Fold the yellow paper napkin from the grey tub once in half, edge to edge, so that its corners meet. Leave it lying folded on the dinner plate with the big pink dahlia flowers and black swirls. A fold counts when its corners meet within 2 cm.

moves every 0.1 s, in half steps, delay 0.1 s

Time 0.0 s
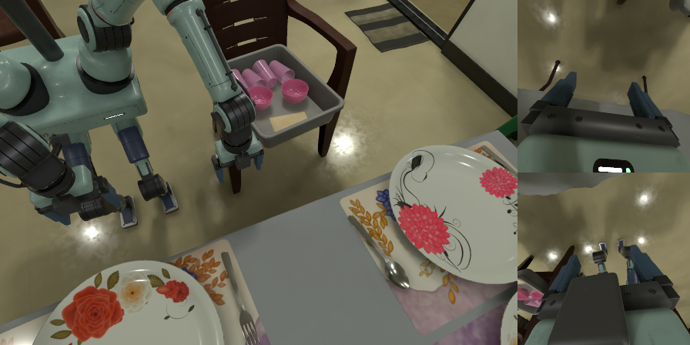C561 R411648309500600500408500461094e356557348 L489666345500600500592500539094e451562392

hold
L506496499496496500500
L516492495490490501493
L531484493482480500500
L545476490472472502496
L555468487466464501500
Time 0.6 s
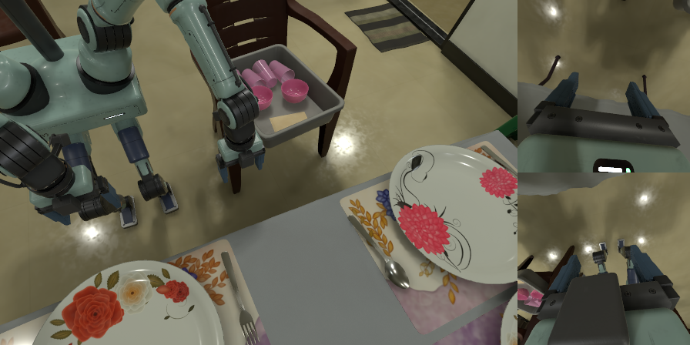C561 R411648309500600500408500461094e356557348 L491665344500600495590502543083e452562393

L562464485462462501495
L565462486462460501500
L567462486460460501496
L567462486460460501500
L567462488460460503495
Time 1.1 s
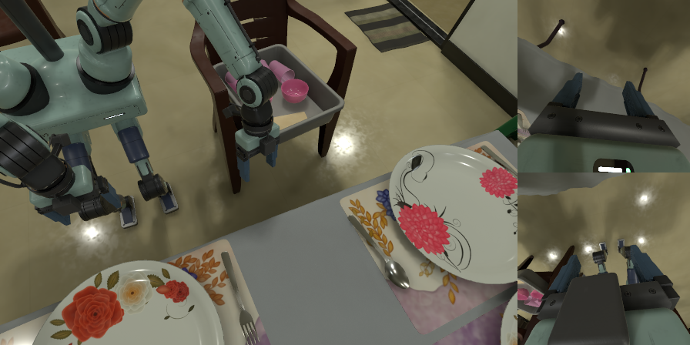C561 R411648309500600500408500461094e356557348 L503658342503596472577516562074e454561399

L567462486460460503500
L569460488460460501496
L569460488460458501500
L569460488460458501495
L569460488460458503500
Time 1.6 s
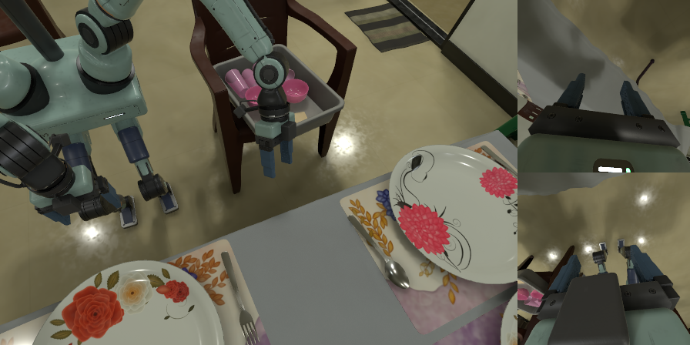C561 R411648309500600500408500461094e356557348 L515651339513586450559534573060e456561405

L569460490462460501496
L569460490462460501500
L569460492462460501495
L571460492460460501500
L571458492460460503496
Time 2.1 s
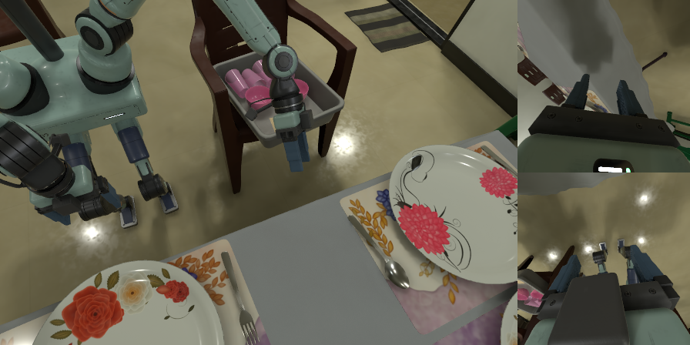C561 R411648309500600500408500461094e356557348 L528644337527571435539553575051e458562409

L571458492460458503500
L571458492460458503496
L571458494460458501500
L571458496460460501495
L570460498460460501500
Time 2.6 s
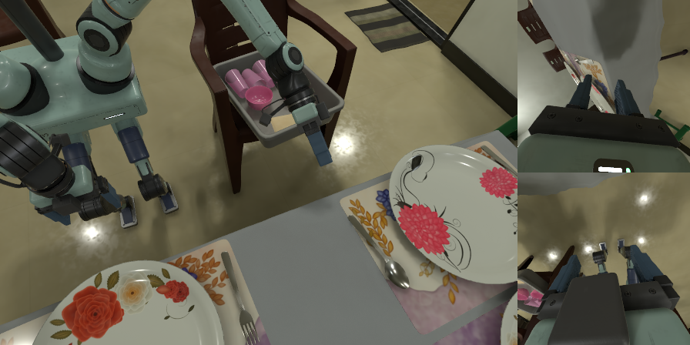C561 R411648309500600500408500461094e356557348 L541636335545554428519572566038e462565414

L572458498462460503496
L572458498460458503500
L572458498460458503495
L570458498460458501500
L570458500460458501496
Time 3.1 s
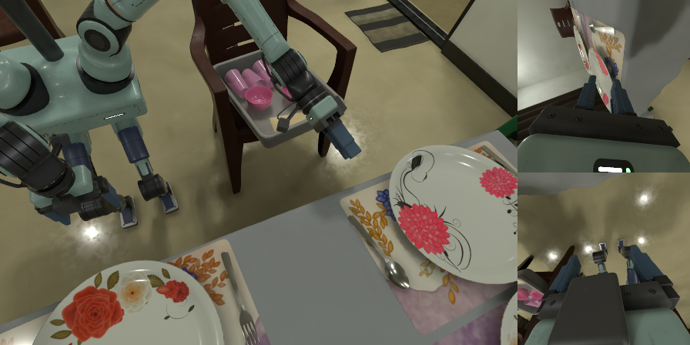C561 R411648309500600500408500461094e356557348 L554628335562536431503587549029e465568414

L572458500460458501500
L572460502460458503495
L564468502466462503500e495520439
L548476502474470502500e484512426
L536484503480478500500e473510413
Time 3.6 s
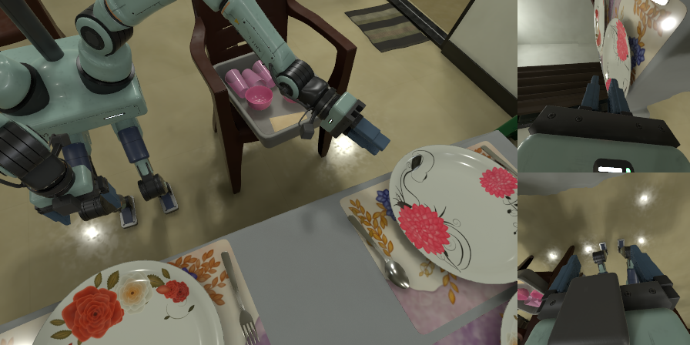C561 R411648309500600500408500461094e356557348 L567621335578522442492596526020e466572406

L528482500484482499500e466510407
L526486504484484501500e461520398
L526480502486484499497e455530390
L526482504486484499500e452546383
L526474502486484499500e450564379
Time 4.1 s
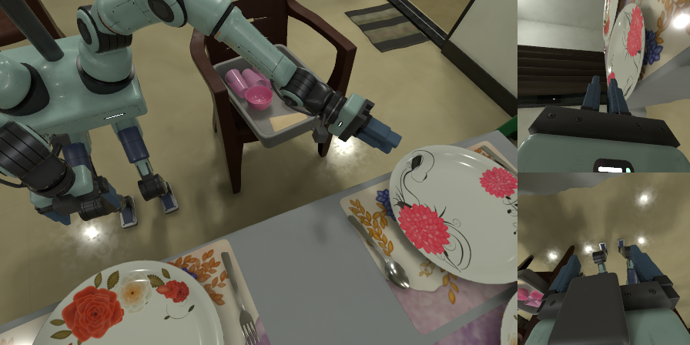C561 R411648309500600500408500461094e356558348 L572620336584517449489598514017e461575389

L524472500486486499500e450584381
L516470495488490497500e460578406
L507474493e471554439
hold
hold
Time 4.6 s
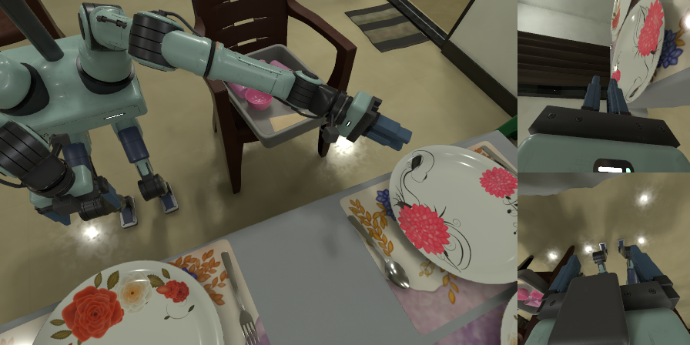C561 R411648309500600500408500461094e356557348 L576616335588513454489599506017e453587370

hold
hold
L502512500500498500500e494532479
L504520504e488576459
L502526500e481628442
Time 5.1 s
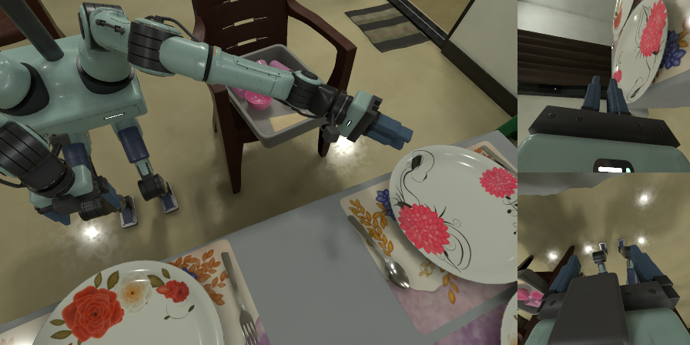C561 R411648309500600500408500461094e356557348 L576616335588512455489599506017e452589368

L497520492e482622450
L495510488500502500500e487590469
hold
hold
hold
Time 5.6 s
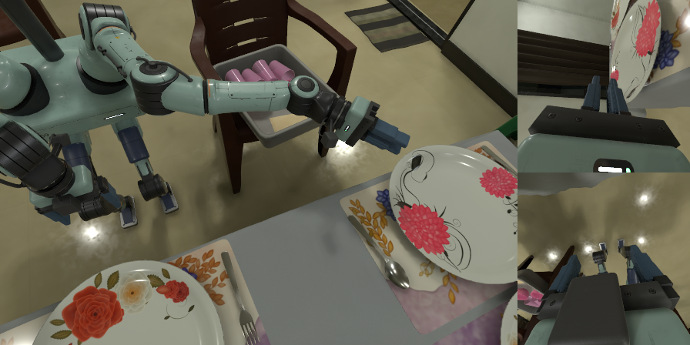C561 R411648309500600500408500461094e356558348 L576619335588513455489599506017e449607360

L500502500
hold
hold
L509516517502502502500e516454521
L507520511500508502500e528412545
L505520508500512500500e534410551
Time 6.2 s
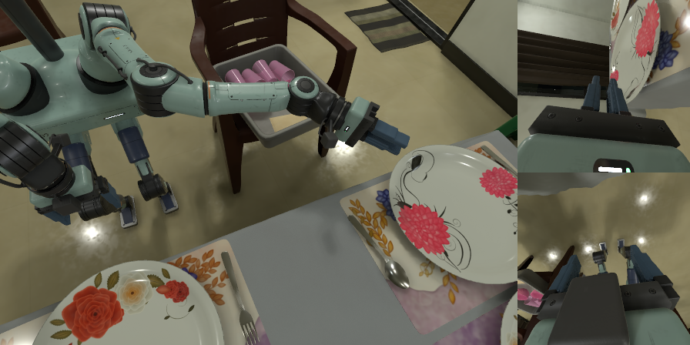C561 R411648309500600500408500461094e356557348 L576620335588513454489599506017e449607360

L500520498498516498500e530444543
L502540502500526498500e539498537
L509566515500534500500e558528549
L516590523500540500500e573550565
L516600521500538500500e578558573
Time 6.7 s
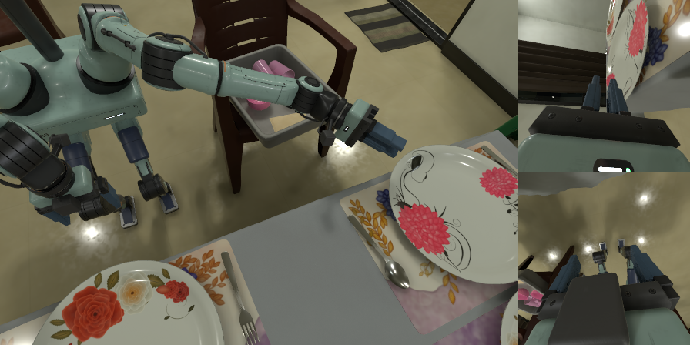C561 R411648309500600500408500461094e356558348 L577626336582512445490599507017e457598368

L515592513500530500500e564556568
L512578505e546546552
L508552501e531530535
hold
L502512498500500500500
